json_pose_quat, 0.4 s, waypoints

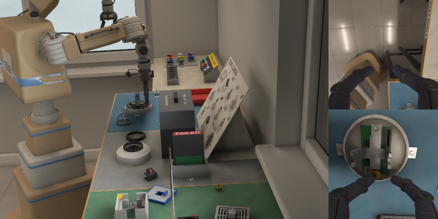R 443 -180 808, 1 -1 -100, 48 88 -1, 27, tips 0 -23 146, 0 21 147. L 486 302 1004, 0 0 -100, 88 -48 0, 32, tips 0 24 146, 0 -24 147. Base. Camera -420 -1974 1526, 44 82 -36, 87 -49 -6
{"right": {"position": [0.443, -0.180, 0.808], "rotation": [0.004, 0.247, 0.969, -0.004], "gripper": 0.027, "thumb": [0.000, -0.023, 0.146], "index": [0.000, 0.021, 0.147]}, "left": {"position": [0.486, 0.302, 1.004], "rotation": [0.000, -0.859, -0.512, 0.000], "gripper": 0.032, "thumb": [0.000, 0.024, 0.146], "index": [0.000, -0.024, 0.147]}, "base": [0.000, 0.000, 0.000]}

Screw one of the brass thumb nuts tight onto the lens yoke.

{"right": {"position": [0.425, -0.210, 0.805], "rotation": [0.002, 0.247, 0.969, 0.000], "gripper": 0.016, "thumb": [0.000, -0.022, 0.146]}, "left": {"position": [0.485, 0.301, 1.005], "rotation": [0.001, -0.859, -0.511, -0.001], "thumb": [0.000, 0.025, 0.146]}, "base": [0.000, 0.000, 0.001]}
